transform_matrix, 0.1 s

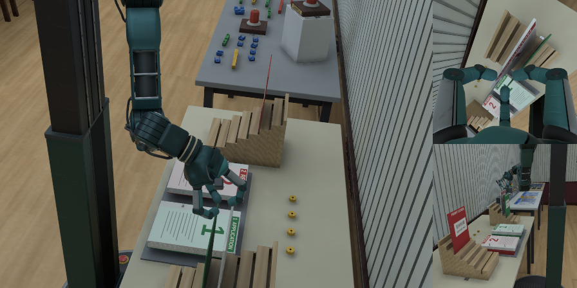R 360 -362 1102, 40 1 -92, -92 -3 -40, 30, tips 0 -24 136, 20 12 136, -20 12 137. Base. Camera 445 -1264 1900, -10 82 -57, 99 16 6
matrix: 0.030 -0.917 0.399 0.360 -1.000 -0.027 0.013 -0.362 -0.001 -0.399 -0.917 1.102; gripper: 0.030; thumb: 0.000 -0.024 0.136; index: 0.020 0.012 0.136; middle: -0.020 0.012 0.137
base: 0.000 0.000 0.000

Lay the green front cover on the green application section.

matrix: 0.013 -0.890 0.455 0.344 -1.000 -0.010 0.009 -0.376 -0.004 -0.455 -0.890 1.077; index: 0.021 0.012 0.136; middle: -0.021 0.012 0.137
